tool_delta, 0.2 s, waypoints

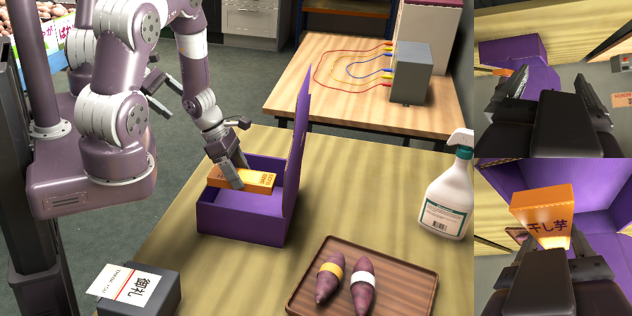R 21 642 958, 48 86 -19, 26 7 96, 65. L -178 588 1276, 78 60 -19, 42 -26 87, 94. Base. Camera 1659, 1 52 85, 100 -2 0

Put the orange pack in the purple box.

R525503567500500500494 L500500500500500500500 B501500501
